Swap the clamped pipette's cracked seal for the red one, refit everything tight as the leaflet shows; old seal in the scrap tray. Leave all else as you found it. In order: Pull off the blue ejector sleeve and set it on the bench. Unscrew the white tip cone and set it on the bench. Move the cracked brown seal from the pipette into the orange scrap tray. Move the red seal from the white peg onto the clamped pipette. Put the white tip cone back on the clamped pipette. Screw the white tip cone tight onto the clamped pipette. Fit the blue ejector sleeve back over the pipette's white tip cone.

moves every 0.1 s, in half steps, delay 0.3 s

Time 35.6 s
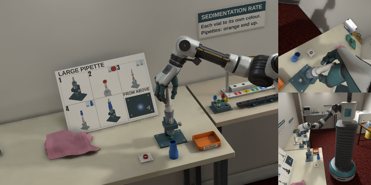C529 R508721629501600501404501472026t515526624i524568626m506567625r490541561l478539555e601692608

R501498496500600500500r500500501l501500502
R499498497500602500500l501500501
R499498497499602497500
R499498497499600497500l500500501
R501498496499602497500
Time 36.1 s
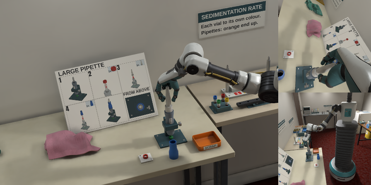C529 R508721629499600500414499550026t515526624i523568626m507567625r490540566l479540558e599703592

R502498497499602497500
R501498496501604496500
R499498497501604496500
R501496496501598498500t500505500i500494499m500495500
R502496497501592498500
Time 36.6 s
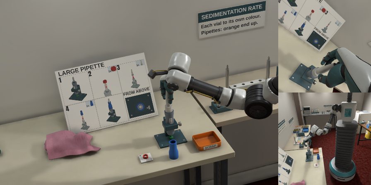C529 R507721629499600499489500599026t515526624i523568626m507567625r490540566l479540559e579699576

R502494497501578498500i500494500m500495500
R502494497500544500500t500504500i500496500m500495500
R504494498500514500500t500499500i500496500m500499500
Rt500504499i500498499m500497498
Rt501513496i499495498m499494497r500500498l500500498
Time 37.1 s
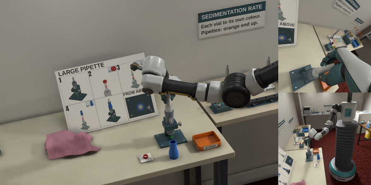C529 R507721629500600501565500576016t515531624i524562626m507563626r490540566l479540559e563682574

R501496496500488500500t501512497i499497499m499495498r500500497l501500497
R502496497500456500500i499496499r500500497
R504496498499424502500t501512496i499495498m500495498r500500497l501501498
R504496498499404502500t500514495i499493497m500493497r500500497l500500498
R504496498500394500500t500516495i499492497m500492497r500500497l500500498
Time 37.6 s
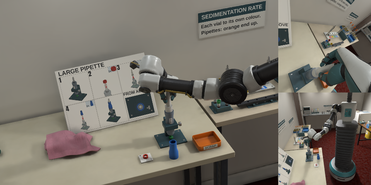C529 R507721628500600500560500580014t515532624i524561625m506561625r490540563l479540557e566686574

R504496498502388501500t500518494i498491497r500500497l500500498
R503496499502388501500t500519493m500491496l500501498
R503496499500386500500i498491497r500501497l500501498
R503496499500386500500l500501498
R503496499499388502500
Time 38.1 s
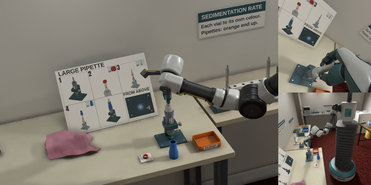C529 R507721628500600500473500596013t516533624i524561625m506561625r490540559l479540554e587703580

R503496499499390502500r499501499l500501499
R503498499499394502500
R502498501498400499500
R502496501498402499500t499518493r500502499
R500496500497404501500
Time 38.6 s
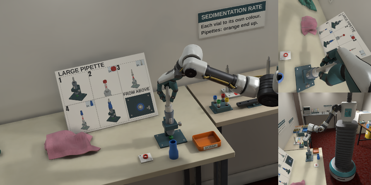C529 R508721628500600501403500526013t516533624i524561625m506561625r490541556l478542551e604698602

R500498500497406501500
R502498501498410499500
R500498500498418499500
R500496500498428499500t499514496i499493498m500493498
R501496498498452499500t500505499i500498499m500498499
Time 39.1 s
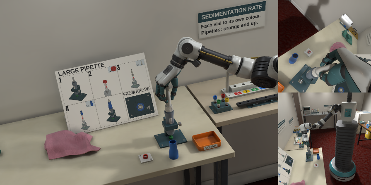C529 R508721629500600501424500435013t516533623i524561625m506561625r490543556l478542551e592686608

R501496498500486500500t500499500i500501500m500501500
R503496499500528500500t500497500i500503500m500503500
R504496498500562500500t499497500i499504500m500504500
R505496496498580499500
R503494495498588499500m500502500
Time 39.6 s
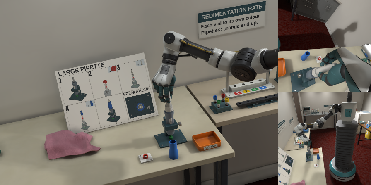C529 R507721629499600500448500415016t516531624i524562625m506562625r490543556l478542551e583680606

R501494496500592500500
R500496493500596500500t500499500m500501500r500499501l500500501
R502496494499596502500t500498500m500501500r500498504l501498503
R501496496499598502500i500501500l501497504
R499498497500600500500m500501500r500499506l500499504
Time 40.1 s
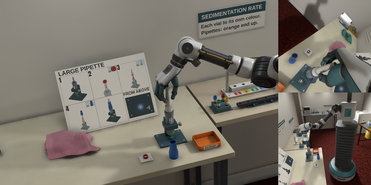C529 R508721629501600500403501475022t516529624i523566625m506566625r490543556l478542551e603693607

R499498497501602498500t500499500l500500503
R499498497501602498500r500500504l500500503
R499498497501602498500
R501498496499602497500r500500502l500500502
R501498496499600497500
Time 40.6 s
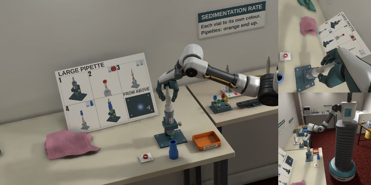C529 R508721629499600500427499569025t515527624i523567625m506567625r490541563l478540557e597704589

R499498497499602497500r500499501l501500501
R499498497499602497500r500499501
R501496496499600497500t500504500i500497500m500496500l501499501
R501494496499594497500
R502494497501586498500i500497500m500495500
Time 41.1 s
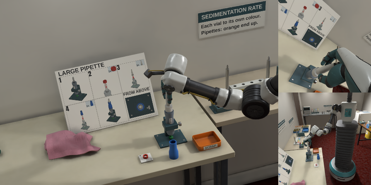C529 R507721629499600500502500600025t515527624i523567625m506567625r490540565l479540559e576697575

R502494497501556498500t500503500i500497500m500495500
Rt500503500i500497500m500495500
Rt500501500i500496500m501500500
Rt500498500i500496500m500501499
R502496497500496500500t500504499i500499500m500496499
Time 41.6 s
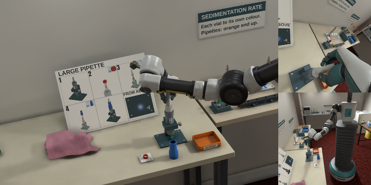C529 R507721629501600500566499575016t515531624i523562625m506562626r490540566l479539560e563682574

R502498497499466502500t501513497i499497499m499492498r500501498l500500498
R502498497499432502500i499496498r500500497
R502496497502410501500t501513496i499494497m500493496r500500497l501500497
R504498498502396501500t500514495i499492497m500492496r500500497
R504498498500390500500t500516494m500491496r500500497l501501497
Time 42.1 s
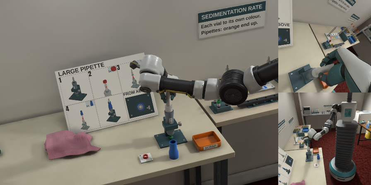C529 R507721629500600499552500585014t516532624i523561625m506560625r490540565l479539559e568689574

R503496499500388500500t500518494i499491497m499490496r500500497
R503496499500388500500t500519494r500500497l500500498
R503496499500386500500t500519493m500490496r500500497l500500498
R503498499499388502500i498491497l500500498
R503498499499390502500
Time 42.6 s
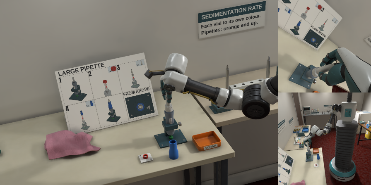C529 R507721628500600500450500586012t516533624i524561625m505560625r491540560l479540554e590704583

R504498498499394502500r499501499l500501499
R501498498499396502500
R501498498498402499500
R501498498498404499500m499489495r500501499l500501499
R503498499498404499500
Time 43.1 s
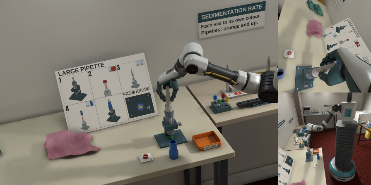C529 R508721629500600501401500513013t516533624i524561625m506560625r490540558l479540552e604696604

R503498499498410499500
R500498500500416500500t499518494r500502499
R500498500500420500500t499517495i499492498m500490496r500501499
R501496498500442500500t500508498i499496499m500496498
R502496497500474500500t500499500i500501500m500501500r500499501
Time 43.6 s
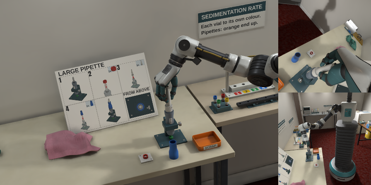C529 R507721629500600500430500429012t516533624i524561625m506560625r490542556l478541551e589684607

R503496499502516501500t500498500i500503500m500503500
R504496501503554499500t500496500i500505500m500505500
R506496499500574500500
R505496496500584500500
R502496494500590500500m500502500l500500501
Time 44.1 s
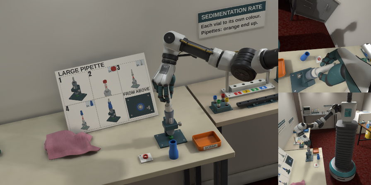C529 R507721629500600500442500419017t516530624i524563625m506562625r490542557l478541551e586682607

R500496493499594502500t499499500r500499502l500499503
R501496496499594502500r500499504
R501498496500598500500i500501500m500501500l501497503
R499498497500600500500r500500506l501498503
R499498497500604500500l501499503
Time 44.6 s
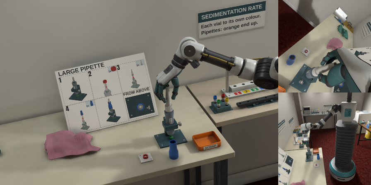C529 R508720629500600500400500494024t516527624i524566625m506567625r490541559l478541554e604694606

R499498497501606498500t500499500r500500504
R501498496501604498500l500500502
R501498496499606497500
R499498497499606497500
R499496497499606497500l500501501
